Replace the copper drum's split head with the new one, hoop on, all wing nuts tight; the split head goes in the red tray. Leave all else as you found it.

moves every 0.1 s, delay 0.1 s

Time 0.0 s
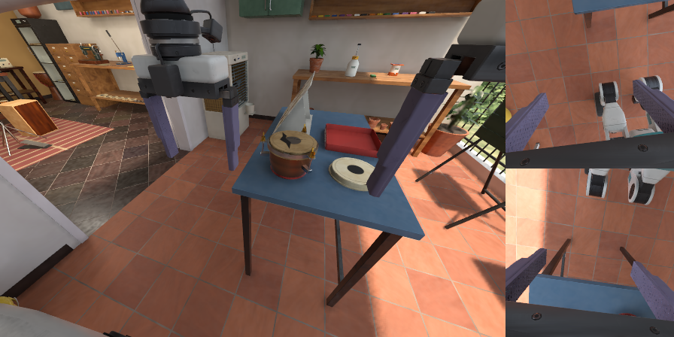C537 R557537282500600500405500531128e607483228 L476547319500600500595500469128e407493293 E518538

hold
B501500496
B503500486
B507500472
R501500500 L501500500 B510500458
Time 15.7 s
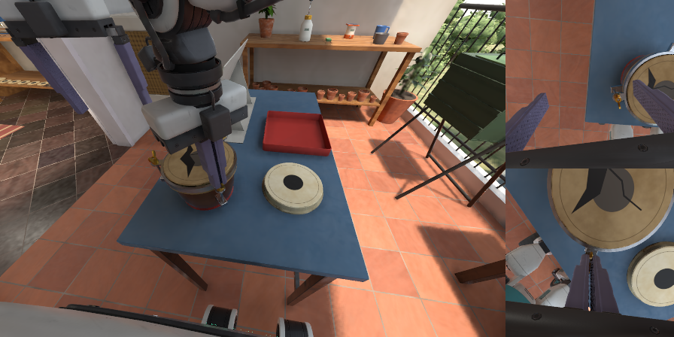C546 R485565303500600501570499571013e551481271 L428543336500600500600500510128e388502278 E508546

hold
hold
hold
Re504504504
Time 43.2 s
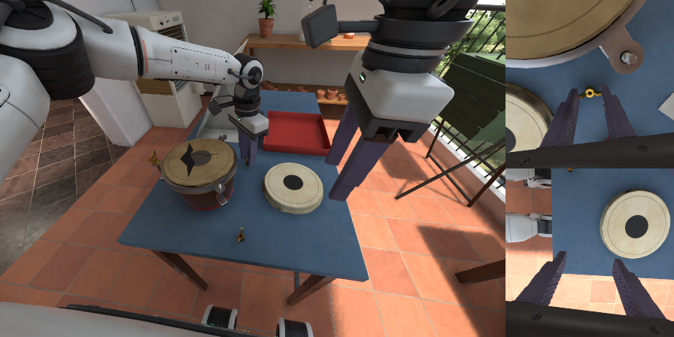C546 R538555297500600500522500598070e606497267 L498595352500600500442500581033e442509306 E508546

hold
hold
L500498500
L500488500
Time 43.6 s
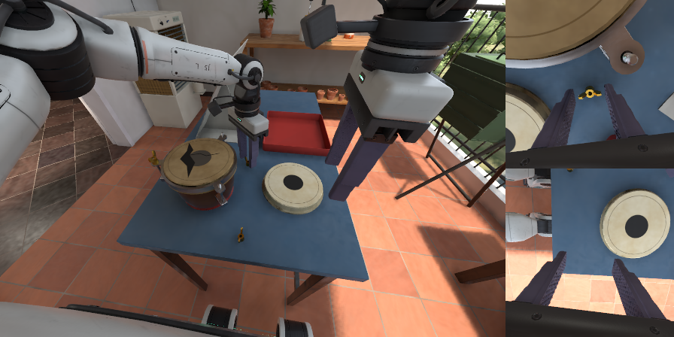C546 R538555298500600500522500598070e606497267 L498595351500600500442500581045e442509306 E508546

L500475500
L500462500e501481492
L500452500
L501448500
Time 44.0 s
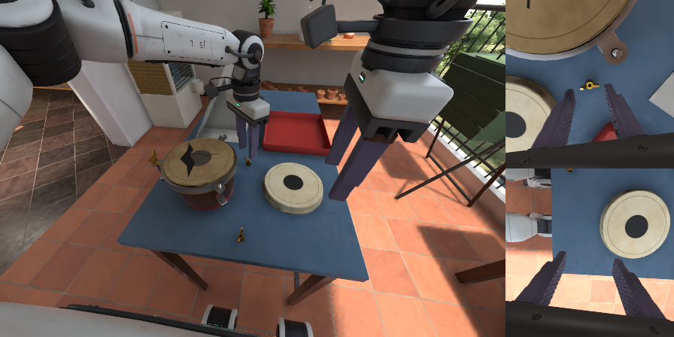C546 R538555298500600500522500598070e606497267 L498583352500600500442500581045e442504304 E508546

L500448500
L498451499
L493456496500503500500
L481471490500520500500
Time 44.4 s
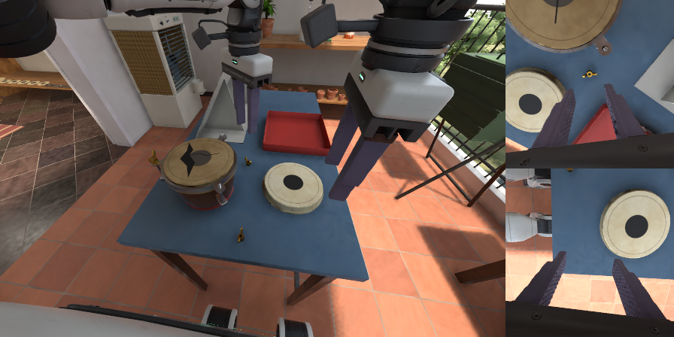C546 R538555298500600500522500598070e606497267 L498561351500600500442500581045e443496300 E508546

L468486484499538500500
L460496480499547500500e454495491
L458499478500548501500
L457500477500548501500
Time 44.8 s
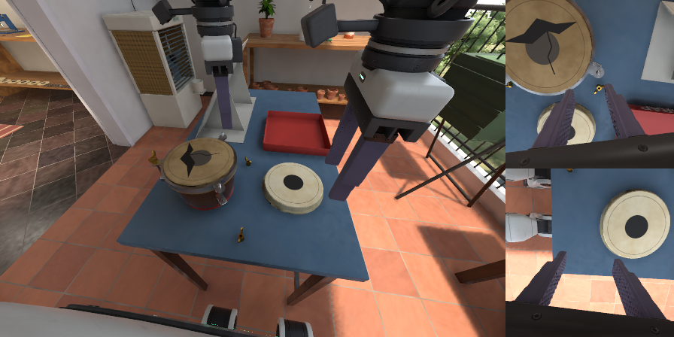C546 R538555298500600500522500598070e606497267 L481555343500600501504499600045e423492294 E508546

L457500477499549500500
L456500477498549501500
L456500477499548501500e458512482
L456501477499548501500e460513480
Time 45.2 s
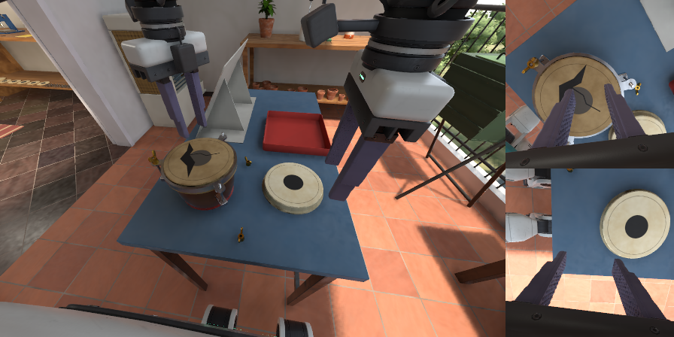C546 R538555297500600500522500598070e606497267 L465555334500600501563499578045e407496290 E508546

L457501477499548501500e462517480
L460502480499546501500e466518480
L466504482499540501500
L479510489499524501500
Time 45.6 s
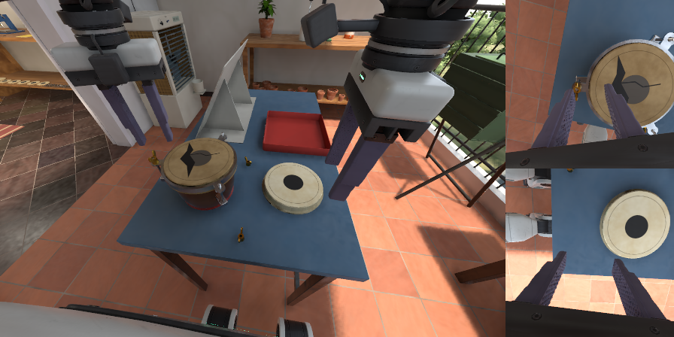C546 R538555298500600500522500598070e606497267 L447555324500600501598500519045e390503280 E508546

L492515496
L499510500
L500503500
hold
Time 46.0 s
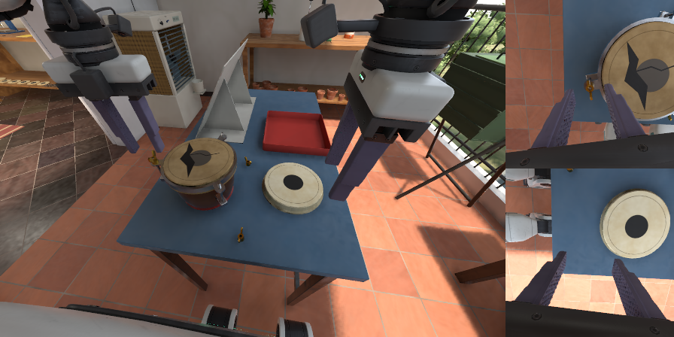C546 R538555298500600500522500598070e606497267 L443559323500600500600500505045e385508278 E508546

hold
L500506500499499500500
L500511500499498499500
L500513500
L500511500
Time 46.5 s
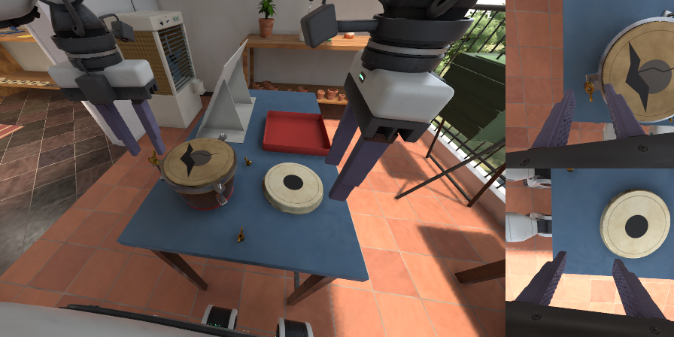C546 R538555298500600500522500598070e606497267 L443562322500600499600500507045e385509278 E508546

L500507500
hold
hold
L500499500500500500460
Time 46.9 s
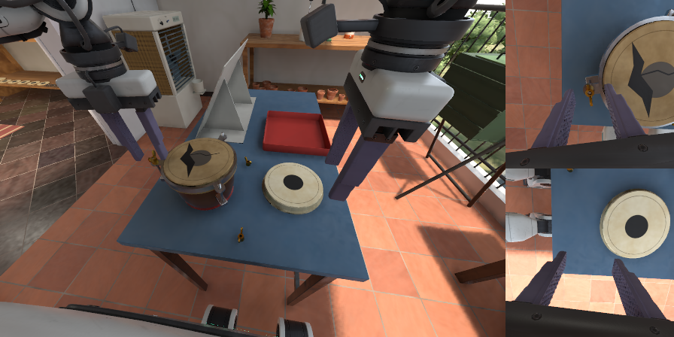C546 R538555298500600500522500598070e606497267 L443565322500600499600500507045e384510278 E508546

L500499500500500500460
L500500500500500500460
hold
L500500500500500500461
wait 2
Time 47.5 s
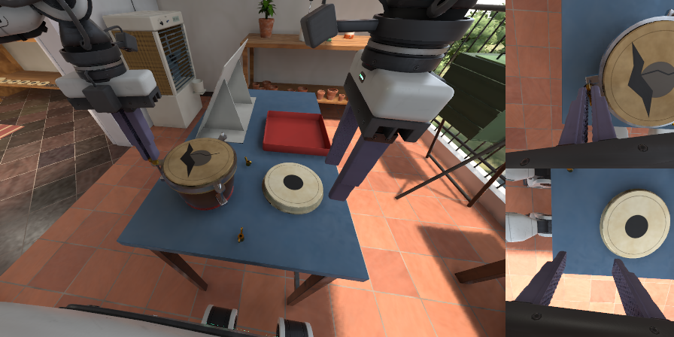C546 R538555298500600500522500598070e606497267 L443565322500600499600500507004e384510278 E508546

hold
L500500500500496500500
L500500500500479500500e501495498
L500500500500461501500
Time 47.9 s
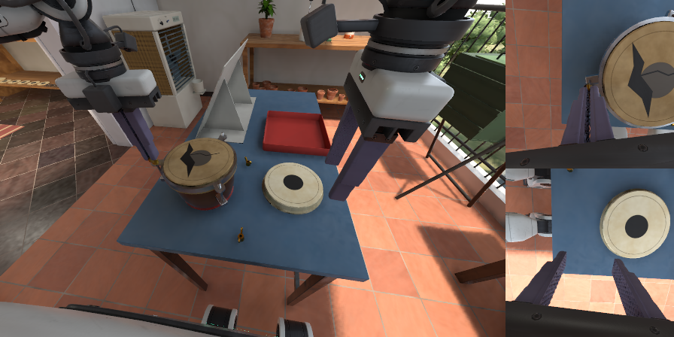C546 R538555298500600500522500598070e606497267 L443565322500600499600500510003e384510278 E508546

L500500500500453501500
L500500500500455500540
L500500500501472500540
L499500500500490500540
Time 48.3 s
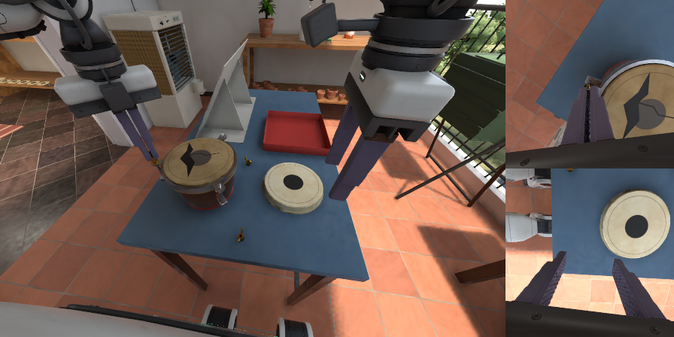C546 R538555298500600500522500598070e606497267 L443565323500600500571500570003e385508277 E508546

L499500500500499500540
L500500500500500500523
hold
L499500500
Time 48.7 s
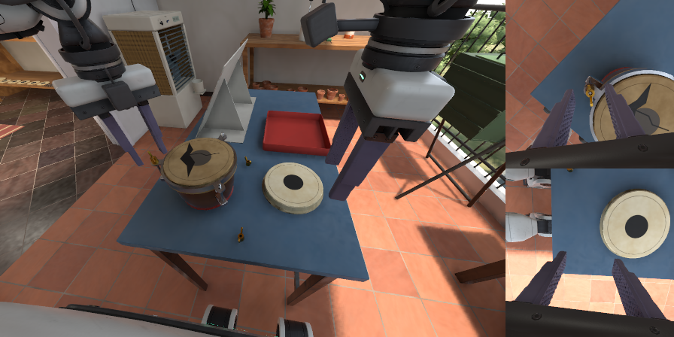C546 R538555298500600500522500598070e606497267 L443565322500600500569500573045e384508277 E508546

L492500502
L484500503e493502492
L481500501
L482499499
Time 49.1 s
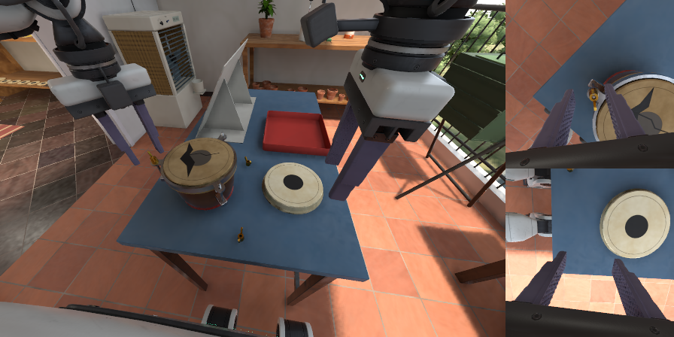C546 R538555297500600500522500598070e606497267 L440565323500600499569500573045e383509275 E508546

L485500494
L488500489
L492500485500500501500
L499500483
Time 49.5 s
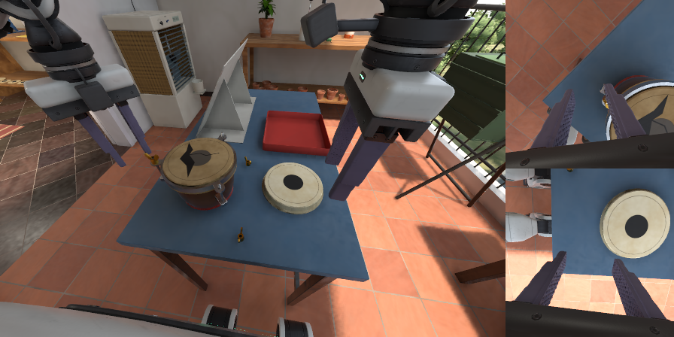C546 R538555297500600500522500598070e606497267 L433565320501600500569500573045e378512270 E508546

L506500485
L509500487
L512500487
L514499488
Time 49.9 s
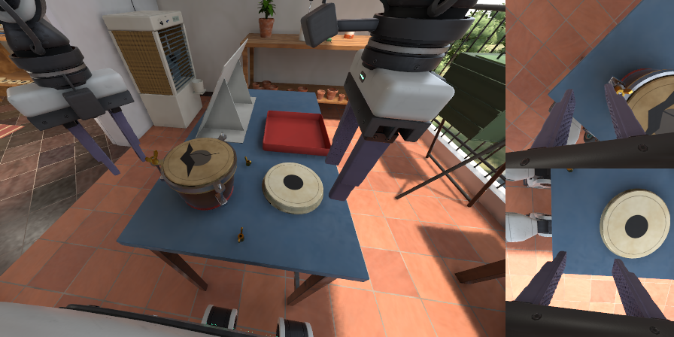C546 R538555297500600500522500598070e606497267 L434565315500600500568500573045e377513269 E508546

L515499494
L516500500
L516500506e511489510
L514500511
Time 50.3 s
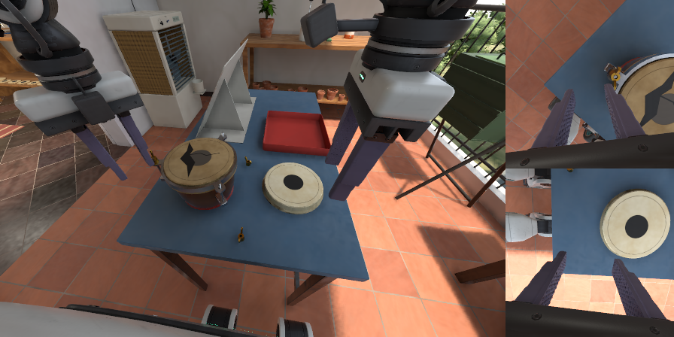C546 R538555298500600500522500598070e606497267 L442564312500600500569500573045e381509272 E508546

L508500515
L501500517
L495500515
L491500513
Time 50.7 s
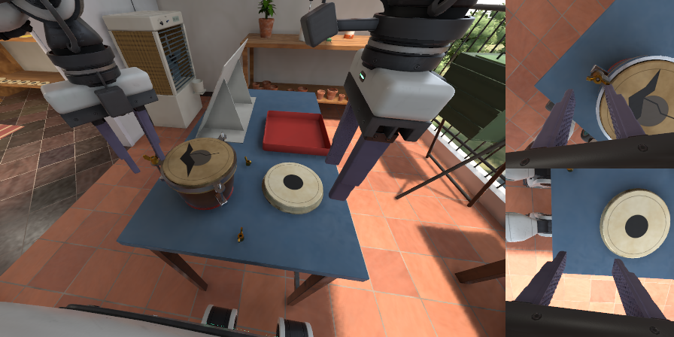C546 R538555298500600500522500598070e606497267 L444564317500600499569501573045e383507275 E508546

L487500513
L486500512
L485500506
L484500500
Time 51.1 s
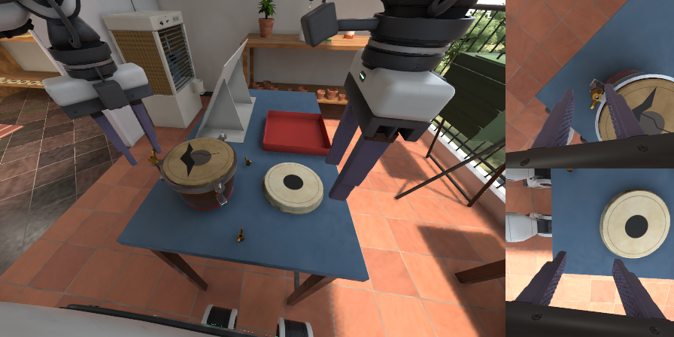C546 R538555298500600500522500598070e606497267 L439564323500600500569500573045e383509275 E508546

L484500493
L487500489
L493500485
L499500483
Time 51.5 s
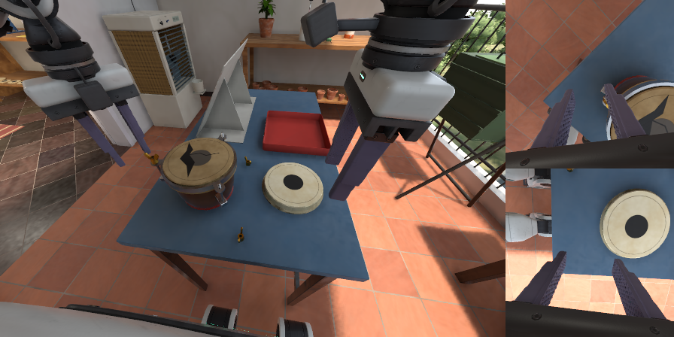C546 R538555297500600500522500598070e606497267 L433564321500600500569500573046e379512271 E508546

L505500485
L509500488e501495499
L512500487
L514500487
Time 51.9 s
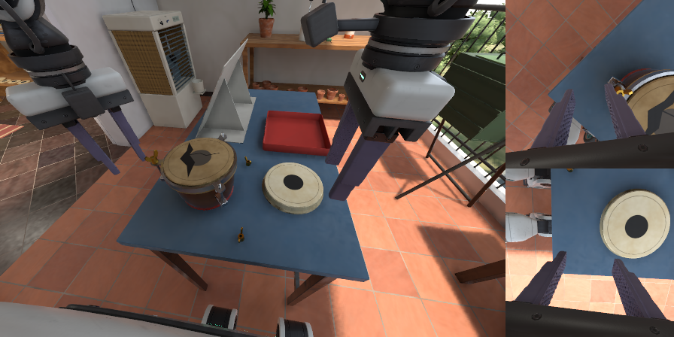C546 R538555297500600500522500598070e606497267 L434564315500600500568500573045e377512269 E508546

L516499493
L517499500
L516500507
L513500510
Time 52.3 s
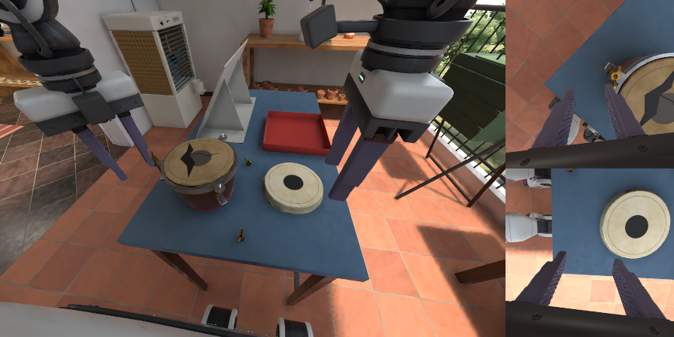C546 R538555297500600500522500598070e606497267 L442564312500600500569500573045e381509272 E508546

L508500508
hold
hold
L500500500
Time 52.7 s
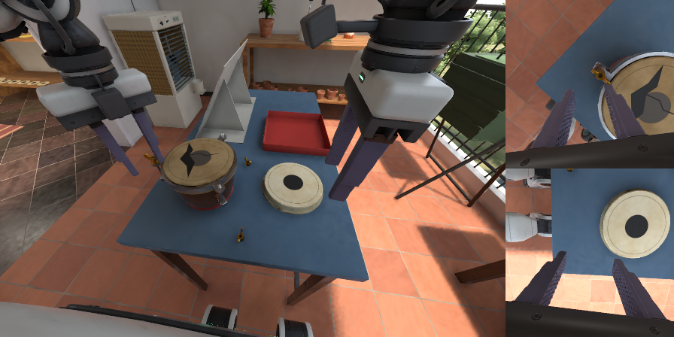C546 R538555297500600500522500598070e606497267 L444564315500600500569500573045e382508274 E508546

L500500501
L499500507
L498500513
L494500515
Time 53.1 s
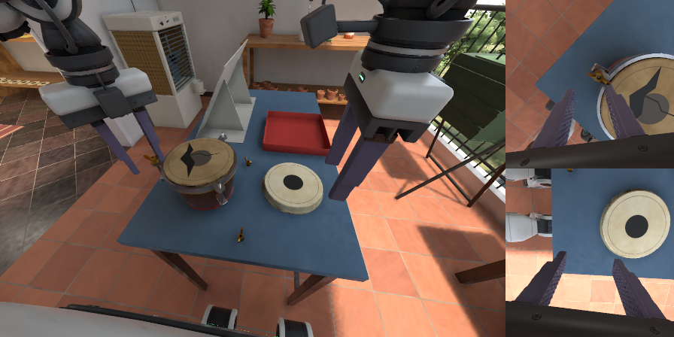C546 R538555298500600500522500598070e606497267 L444564317500600499569500572045e383508275 E508546

L491500513
L488500513
L486501512e498500497
L485501507
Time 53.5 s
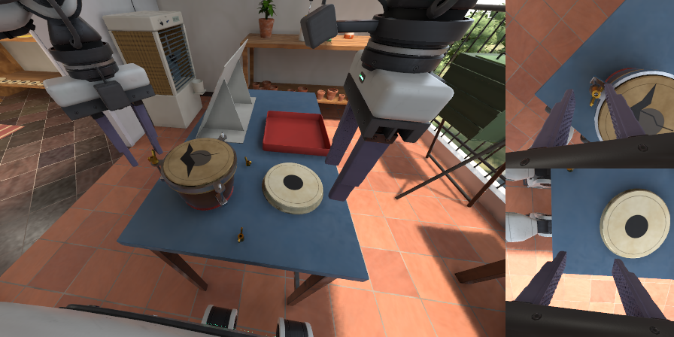C546 R538555297500600500522500598070e606497267 L439565323500600499569500573045e383509275 E508546

L484499500
L484499494
L487500489
L492500485
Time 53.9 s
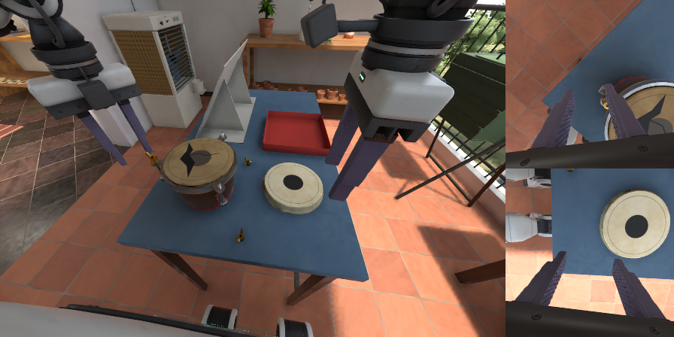C546 R538555297500600500522500598070e606497267 L434564322500600500569500573046e380510272 E508546

L499500483
L506500485
L509500487
L512500488
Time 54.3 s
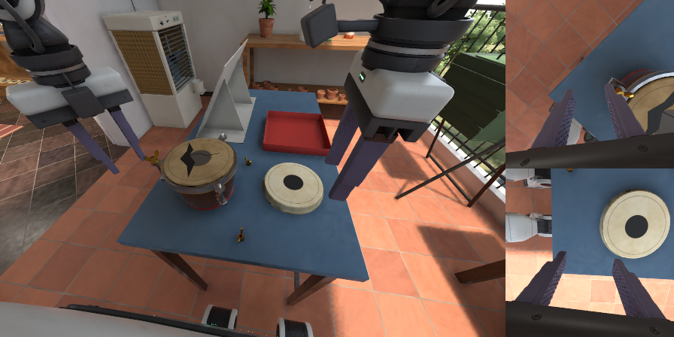C546 R538555297500600500522500598070e606497267 L434564315500600500568500573045e377512269 E508546

L514499488
L516499493
L517500500
L516500507
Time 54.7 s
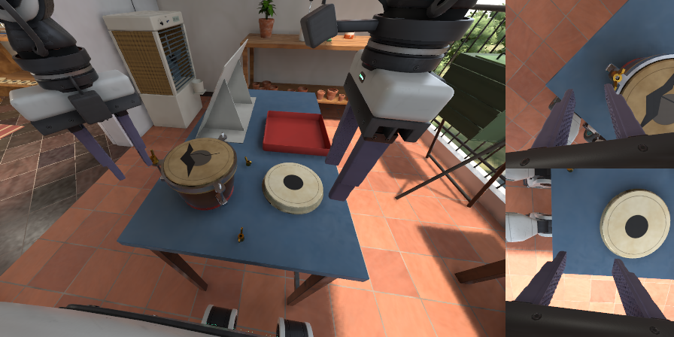C546 R538555298500600500522500598070e606497267 L440564312500600500569500573045e379511270 E508546

L513500511e511490510
L508500515
L502500516
L502500514
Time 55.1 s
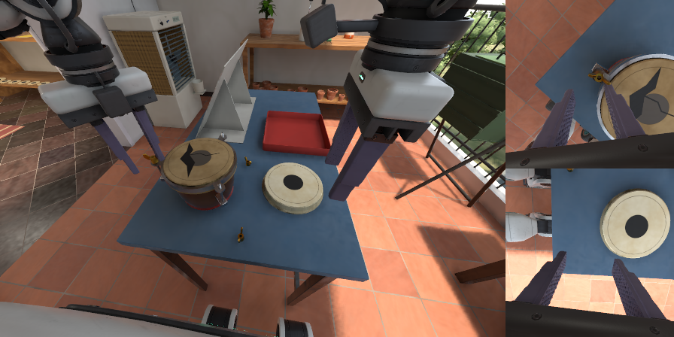C546 R538555298500600500522500598070e606497267 L444564317500600499569501573045e383507275 E508546

L503500511
L499500510
L494500510
L494500506
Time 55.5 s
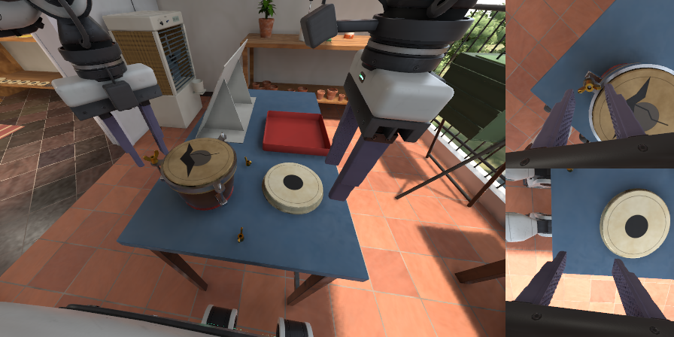C546 R538555298500600500522500598070e606497267 L444564321500600500569500573045e385507277 E508546

hold
L500500500
L500500500500500500460
L500500500500500500460
L500500500500500500460
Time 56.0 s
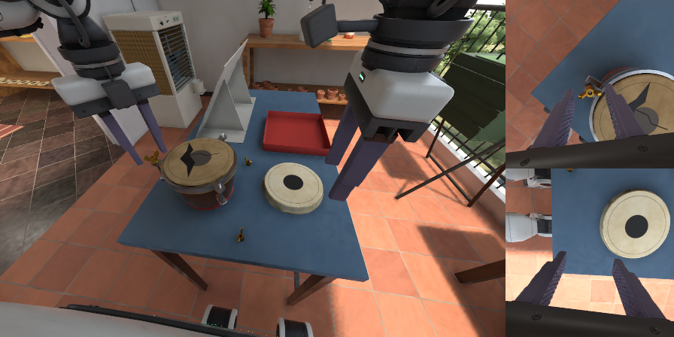C546 R538555298500600500522500598070e606497267 L443564323500600500569500573045e385507277 E508546

L500500500500500500460
L500500500500500500490
L500500500500500500490
L500500500500497500490
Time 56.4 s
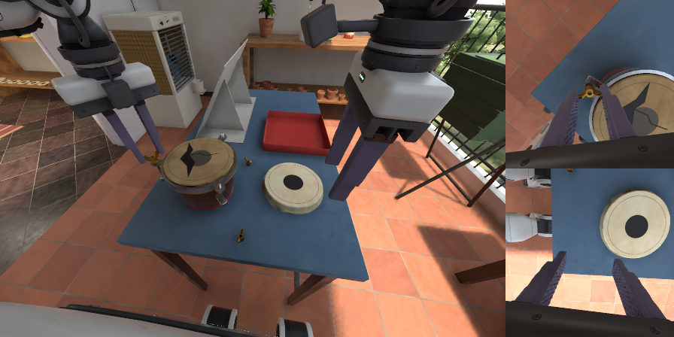C546 R538555298500600500522500598070e606497267 L443564323500600500569500573033e385507277 E508546

L500500500500478500500
L500500500500458500500e501494497
L500500500500450500500
R500500500 L500500500500449501500
